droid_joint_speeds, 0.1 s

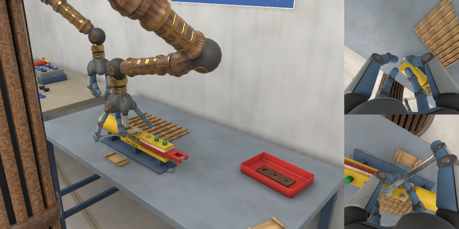R joints 12 57 -113 104 52 -79 32, 405 118 129, 1 0 -100, 34 94 0, 12, tips 0 -16 178, 116 -12 176, 1 16 178, -129 0 171. L joints 66 94 -133 114 73 -49 -127, 513 423 208, 0 0 -100, 100 2 0, 34, tips 0 27 179, 27 0 179, 0 -27 179, -26 0 179. Torso joints 633. Base. Camera -339 -927 735, 65 65 -38, 71 -71 0

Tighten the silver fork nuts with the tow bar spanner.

[0.00, -0.11, 0.12, -0.06, -0.07, -0.07, 0.34, 1.00, 0.000, 0.000, 0.000, 0.000, 0.000, 0.000, 0.000, 0.000, 0.000, 0.000, 0.000, 0.000, 0.00, 0.00, 0.00, -0.01, 0.01, 0.00, -0.01, 0.83, 0.000, 0.000, 0.000, 0.000, 0.000, 0.000, 0.000, 0.000, 0.000, 0.000, 0.000, 0.000, 0.000, -0.001, -0.004, -0.01]
